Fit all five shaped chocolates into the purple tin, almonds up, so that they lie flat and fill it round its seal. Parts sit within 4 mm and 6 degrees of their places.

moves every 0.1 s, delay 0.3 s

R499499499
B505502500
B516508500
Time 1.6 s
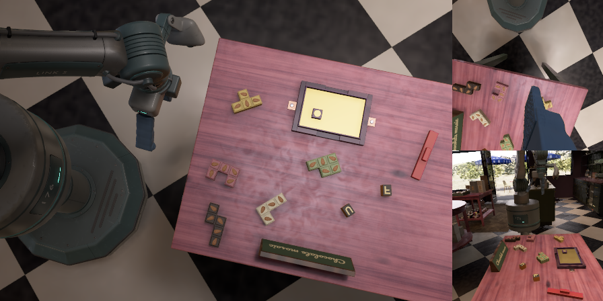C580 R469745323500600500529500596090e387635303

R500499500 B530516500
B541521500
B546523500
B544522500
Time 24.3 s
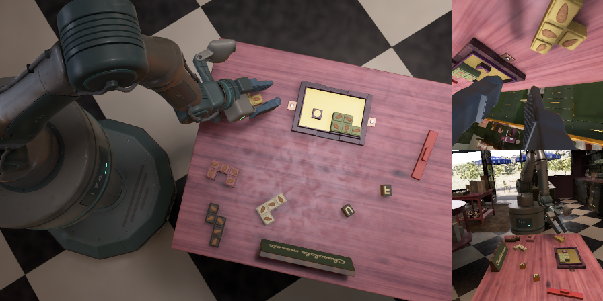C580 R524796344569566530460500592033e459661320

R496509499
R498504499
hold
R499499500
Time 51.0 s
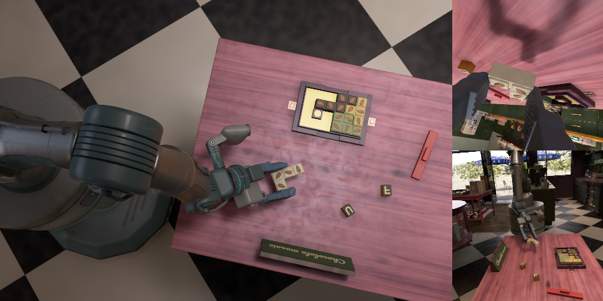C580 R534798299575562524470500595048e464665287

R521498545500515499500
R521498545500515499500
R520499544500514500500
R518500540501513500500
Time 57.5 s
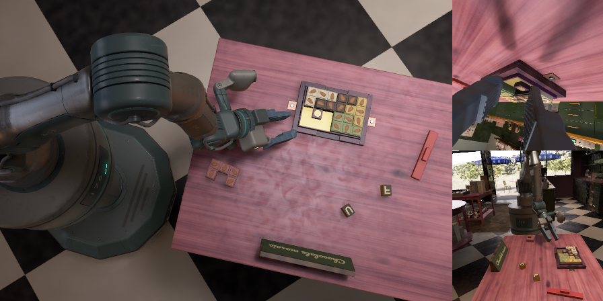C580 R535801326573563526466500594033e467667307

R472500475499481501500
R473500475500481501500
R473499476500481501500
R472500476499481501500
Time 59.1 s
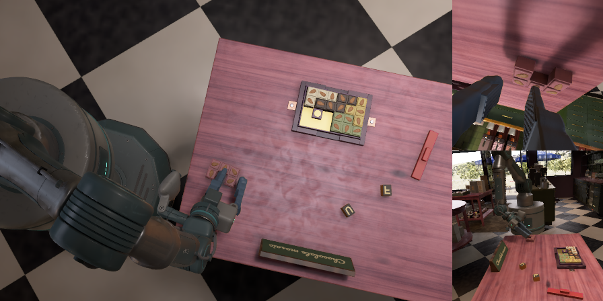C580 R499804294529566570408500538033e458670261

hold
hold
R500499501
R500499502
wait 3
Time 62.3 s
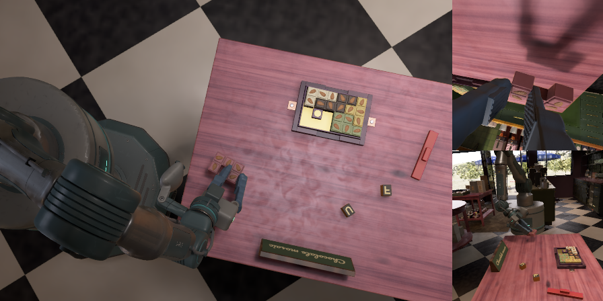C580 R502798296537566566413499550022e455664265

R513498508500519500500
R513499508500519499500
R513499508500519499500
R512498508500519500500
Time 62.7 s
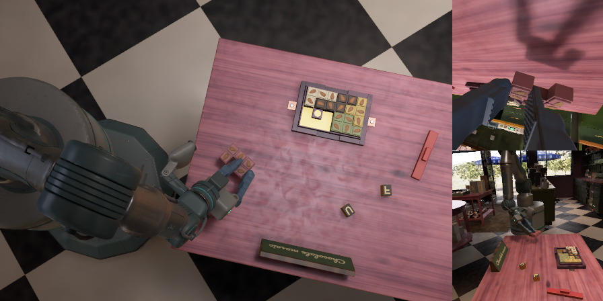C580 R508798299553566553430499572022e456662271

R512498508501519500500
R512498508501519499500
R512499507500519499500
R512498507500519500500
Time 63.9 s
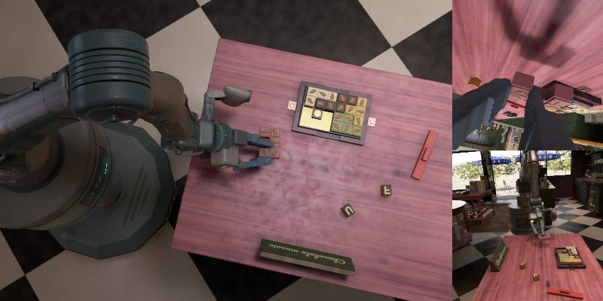C580 R525798308575566495507500600022e461661308

R509499506500520500500
R509498506500519499500
R509498507501519499500
R509498507501519500500
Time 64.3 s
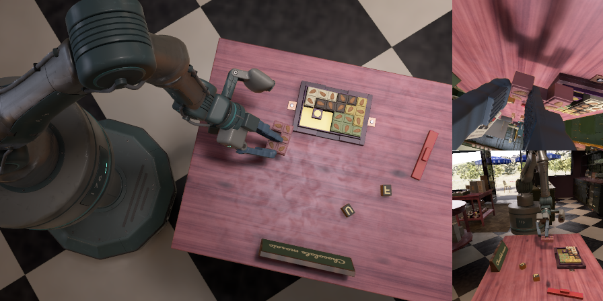C580 R531798312569566471539500592022e461664323

R509498507500519500500
R509498506500519500500
R509499506500519499500
R509498507500518499500
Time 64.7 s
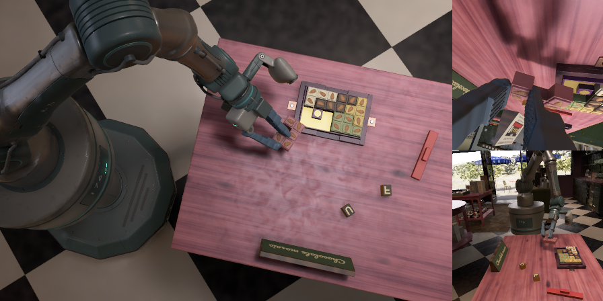C580 R535798315558566453563500578022e462668331

R509498507500518499500
R508498507500519500500
R508499507500519500500
R508499507500519499500
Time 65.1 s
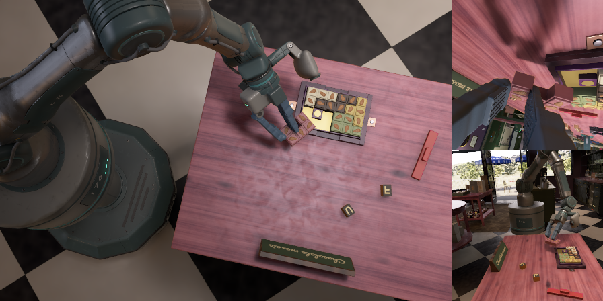C580 R539798318543565438582500557022e465675336

R509498507500518499500
R508498507500518500500
R508498507501519500500
R508499508500519499500
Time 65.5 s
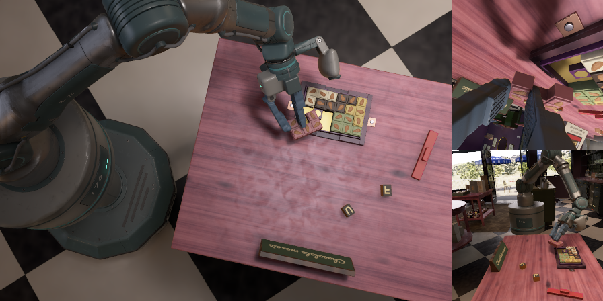C580 R543798321526565429594500535022e469682339

R508499508500518499500
R508500508500518500500
R507500507500517500500
R506502506500515500500
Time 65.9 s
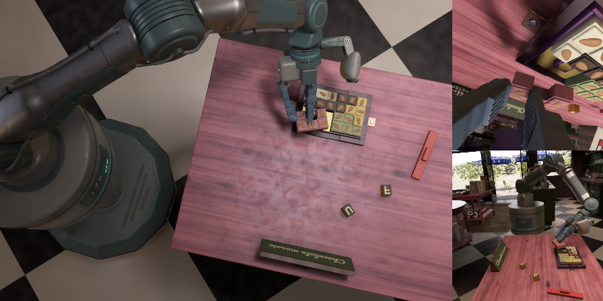C580 R547798325506565425600500507022e474694341

R504503505500511499500
R502504503500508499500
R501503501500505500500
R499501500500502500500
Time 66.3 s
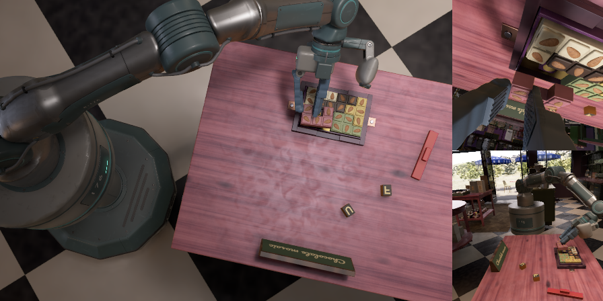C580 R550799328487566426599501483022e480711342

R498500499
hold
R499499499500500500500
hold
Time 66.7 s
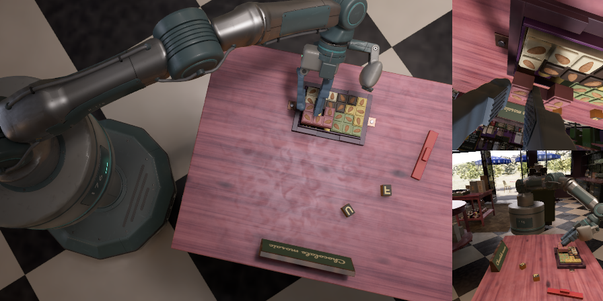C580 R551801329483566427597500477022e482720342

hold
hold
hold
R498498499
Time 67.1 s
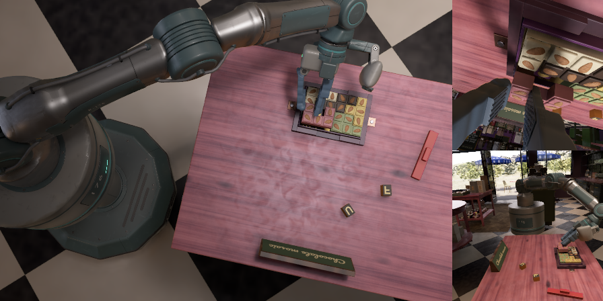C580 R551801329483566427597500477022e482721342

hold
R498500498500500501500
R499502498
R499504498
R498504499
R497503499500500500500
R498503499
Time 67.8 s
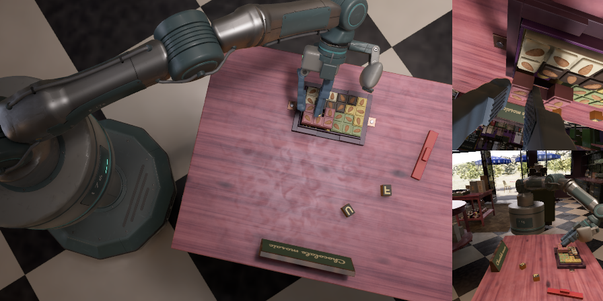C580 R552803329482565427597501477022e482723341

R498504499
R498504499
R498502499
R498500499
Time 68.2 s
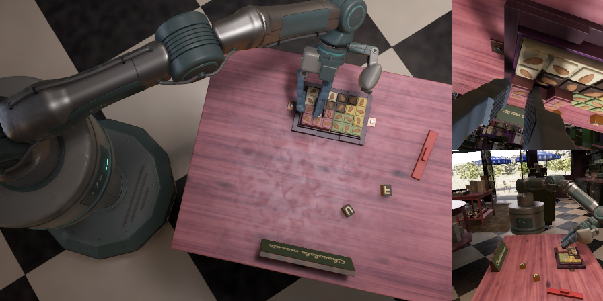C580 R551805329482565427597502477022e482725341

R498499499
R498499499
R498499499
hold
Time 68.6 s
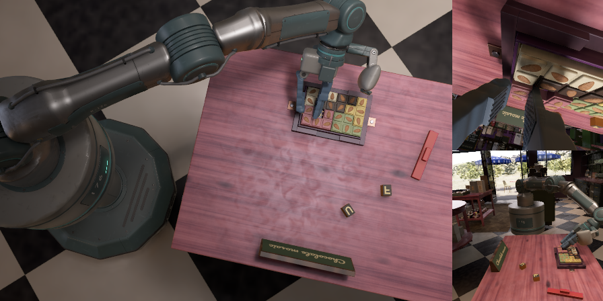C580 R551806329482565427597502477022e482726341

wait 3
R497498498
hold
hold
R498498498500501500510
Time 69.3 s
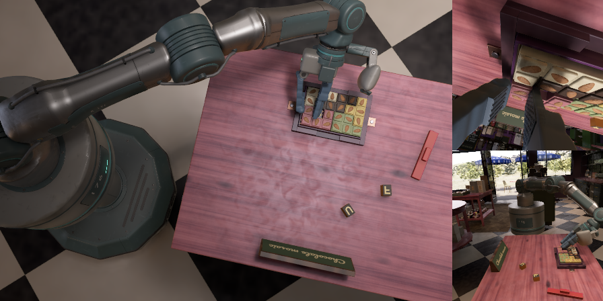C580 R551806329482565427597502477022e482726341

R498498498500501500505
R498498498500500500500
hold
hold
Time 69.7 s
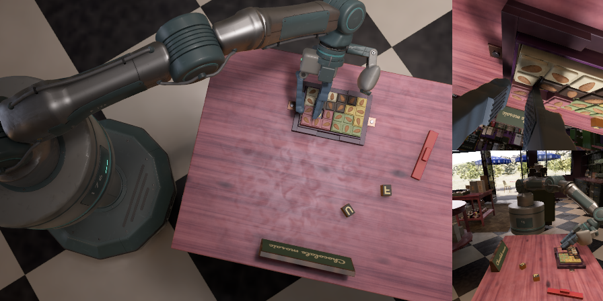C580 R551806329481566427597502477028e483726341

R498498499
R499496499
R499492499
R498488499
R498483499
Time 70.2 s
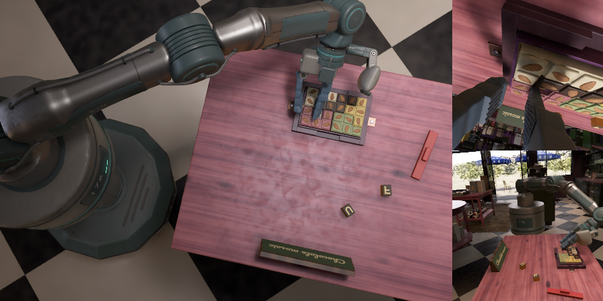C580 R551806328482565427597502477028e483725341

R499478500
R499475504
R500473508500500500532
R500474509
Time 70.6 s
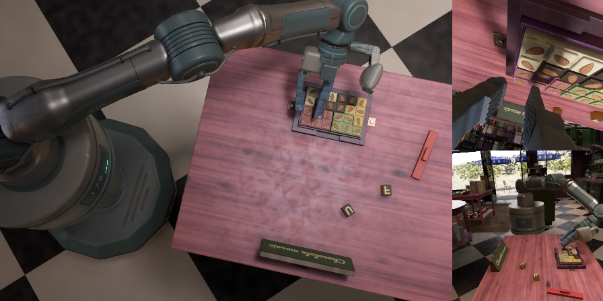C580 R552799328482566427597502477028e482721341

R500477507
R499483504
R499488501
R498493500
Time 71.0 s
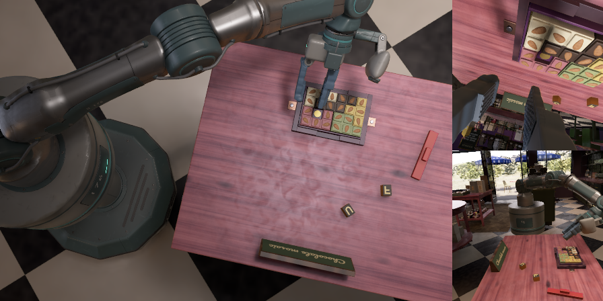C580 R552790332482566427597502477049e481718342

hold
hold
hold
hold
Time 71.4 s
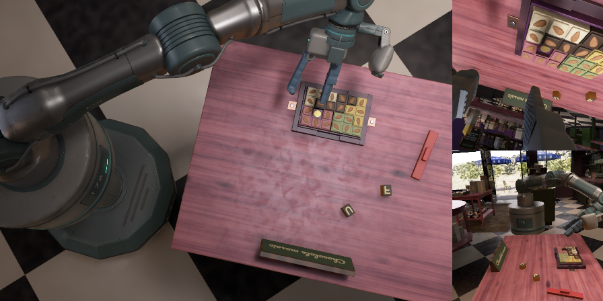C580 R553786333482566427597502477060e481717343

hold
hold
hold
hold
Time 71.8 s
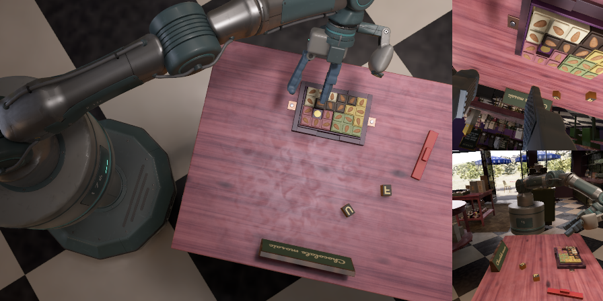C580 R553787333482565427597502477060e481717343

hold
hold
hold
hold
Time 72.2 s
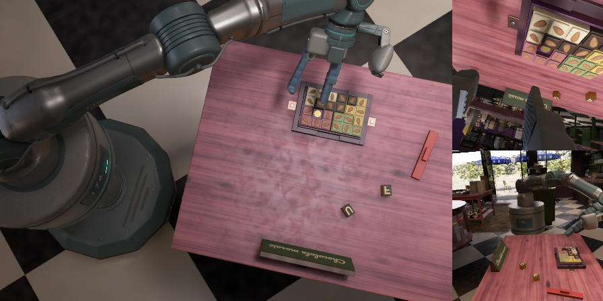C580 R553787333482565427597502477060e481718343

done
